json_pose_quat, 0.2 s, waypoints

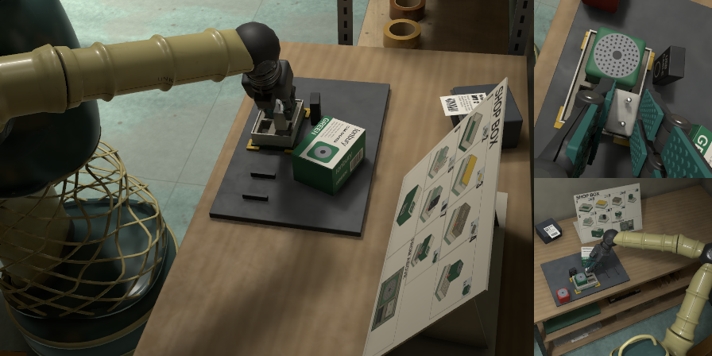R 689 -221 118, 8 46 -88, 98 -17 0, 25. Camera 814 -1223 928, -12 70 -71, 99 7 -10
{"arm": {"position": [0.689, -0.221, 0.118], "rotation": [0.153, -0.743, -0.624, -0.186], "gripper": 0.025}}

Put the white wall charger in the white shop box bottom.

{"arm": {"position": [0.689, -0.222, 0.103], "rotation": [0.153, -0.743, -0.625, -0.187], "gripper": 0.019}}
